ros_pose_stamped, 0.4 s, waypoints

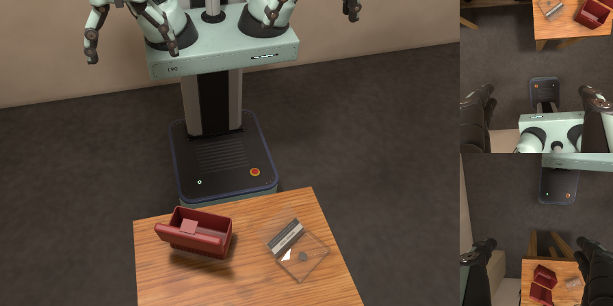R 465 -264 1208, 1 0 -100, 0 100 0, 152, tips 0 -88 177, 15 86 179, -15 86 179. L 520 112 1272, 0 0 -100, 0 -100 0, 152, tips 0 92 177, 15 -91 178, -15 -91 178. Camera 1173 -204 1673, -62 13 -77, 22 98 -1
right_pose: {position: {x: 0.4647, y: -0.2637, z: 1.2076}, orientation: {x: 0.000, y: 1.000, z: 0.002, w: 0.003}}
right_gripper: {position: 0.1516}
right_thumb: {thumb_x: 0.0000, thumb_y: -0.0877, thumb_z: 0.1770}
right_index: {index_x: 0.0152, index_y: 0.0864, index_z: 0.1786}
right_middle: {middle_x: -0.0152, middle_y: 0.0864, middle_z: 0.1786}
left_pose: {position: {x: 0.5198, y: 0.1123, z: 1.2718}, orientation: {x: 1.000, y: 0.000, z: 0.000, w: 0.000}}
left_gripper: {position: 0.1523}
left_thumb: {thumb_x: 0.0000, thumb_y: 0.0921, thumb_z: 0.1766}
left_index: {index_x: 0.0152, index_y: -0.0906, index_z: 0.1780}
left_middle: {middle_x: -0.0152, middle_y: -0.0906, middle_z: 0.1780}

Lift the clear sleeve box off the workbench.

right_pose: {position: {x: 0.5164, y: -0.2262, z: 1.1843}, orientation: {x: -0.020, y: 0.999, z: 0.019, w: 0.032}}
right_gripper: {position: 0.1370}
right_thumb: {thumb_x: 0.0000, thumb_y: -0.0836, thumb_z: 0.1762}
right_index: {index_x: 0.0152, index_y: 0.0806, index_z: 0.1776}
right_middle: {middle_x: -0.0152, middle_y: 0.0806, middle_z: 0.1776}
left_pose: {position: {x: 0.5200, y: 0.1123, z: 1.2718}, orientation: {x: 1.000, y: 0.000, z: 0.000, w: 0.000}}
